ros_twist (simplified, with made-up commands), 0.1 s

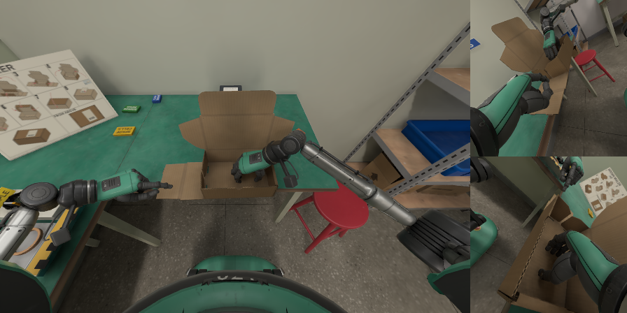R 405 -46 818, 8 1 -100, 1 100 1, 44, tips 15 17 125, 21 77 125, 4 76 125, -12 77 122, -28 78 109. L 333 261 846, 19 -32 -93, -45 81 -37, 0, tips 33 -78 95, 29 -110 121, 5 -40 64, -10 -37 58, -22 -37 55. Base. Head 0 46. Camera 123 0 1309, 62 0 -79, 0 -100 0

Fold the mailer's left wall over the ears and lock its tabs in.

right_twist: {linear: {x: 0.000, y: 0.000, z: 0.000}, angular: {x: 0.00, y: 0.00, z: 0.00}}
right_gripper: {position: 0.029}
right_thumb: {thumb_x: 0.000, thumb_y: 0.000, thumb_z: 0.000}
right_index: {index_x: 0.000, index_y: 0.000, index_z: 0.000}
right_middle: {middle_x: 0.000, middle_y: 0.000, middle_z: 0.000}
right_ring: {ring_x: 0.000, ring_y: 0.000, ring_z: 0.000}
right_little: {little_x: 0.000, little_y: 0.000, little_z: 0.000}
left_twist: {linear: {x: 0.000, y: 0.000, z: 0.000}, angular: {x: 0.00, y: 0.00, z: 0.00}}
left_gripper: {position: 0.000}
left_thumb: {thumb_x: -0.010, thumb_y: 0.100, thumb_z: 0.095}
left_index: {index_x: -0.021, index_y: 0.013, index_z: 0.010}
left_middle: {middle_x: 0.000, middle_y: 0.015, middle_z: 0.076}
left_ring: {ring_x: 0.000, ring_y: 0.012, ring_z: 0.024}
left_little: {little_x: 0.000, little_y: 0.000, little_z: 0.000}
cmd_vel: {linear: {x: 0.000, y: 0.000}, angular: {z: 0.00}}
head: {pan: 0.00, tilt: 0.00}
